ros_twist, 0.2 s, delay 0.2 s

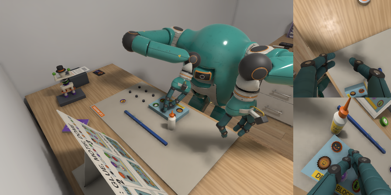R 411 38 43, 56 1 -83, 58 -72 38, 0, tips 0 25 139, 12 24 157, -12 26 157. L 428 319 117, 0 0 -100, 89 -45 0, 34, tips 0 26 146, 12 -25 147, -12 -25 147. Base. Camera 880 443 557, -51 -63 -59, -75 66 -5

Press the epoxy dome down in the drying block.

right_twist: {linear: {x: -0.006, y: 0.004, z: -0.003}, angular: {x: 0.00, y: 0.00, z: 0.00}}
right_gripper: {position: 0.000}
right_thumb: {thumb_x: 0.000, thumb_y: -0.002, thumb_z: -0.005}
right_index: {index_x: 0.000, index_y: 0.000, index_z: 0.000}
right_middle: {middle_x: 0.000, middle_y: 0.000, middle_z: 0.000}
left_twist: {linear: {x: 0.000, y: 0.000, z: 0.000}, angular: {x: 0.00, y: 0.00, z: 0.00}}
left_gripper: {position: 0.035}
left_thumb: {thumb_x: 0.000, thumb_y: 0.000, thumb_z: 0.000}
left_index: {index_x: 0.000, index_y: 0.000, index_z: 0.000}
left_middle: {middle_x: 0.000, middle_y: 0.000, middle_z: 0.000}
cmd_vel: {linear: {x: 0.000, y: 0.000}, angular: {z: 0.00}}
